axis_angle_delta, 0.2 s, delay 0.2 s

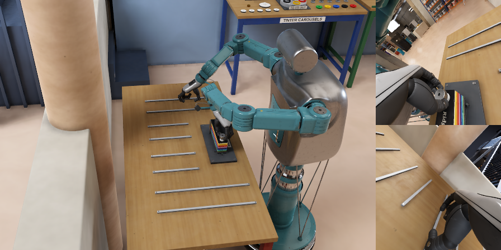R 509 -321 85, 0 0 -100, 100 0 0, 32, tips 15 14 109, 16 79 110, 6 43 74. L 402 15 111, 0 0 -100, 62 -79 0, 22, tips 15 -29 124, 22 -66 125, 4 -65 125. Base. Camera 819 1476 1333, -13 -78 -61, -99 15 2

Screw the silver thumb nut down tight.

right position: 0.0 0.0 0.0; gripper: 3.2; thumb: 0.0 0.0 0.0; index: 0.0 0.1 0.0; middle: 0.0 0.0 0.0
left position: -0.1 0.0 0.0; rotation: 0.77 -0.55 -0.31 0.2; gripper: 2.9; thumb: 0.1 0.3 0.0; index: -0.1 -0.3 0.0; middle: 0.0 -0.4 0.0
base: 0.0 0.0 0.0
